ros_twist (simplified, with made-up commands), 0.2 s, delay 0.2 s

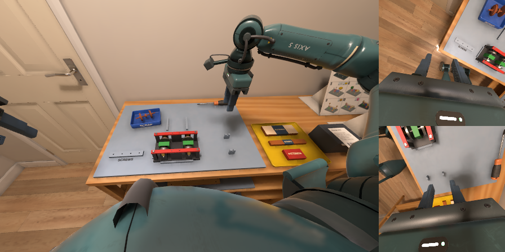R 412 -272 219, 0 -1 -100, 96 -27 1, 39. L 392 291 278, 25 0 -97, 1 -100 0, 50. Base. Head -18 47. Camera 105 -25 495, 65 -21 -73, -31 -95 0

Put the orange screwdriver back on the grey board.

finished: true
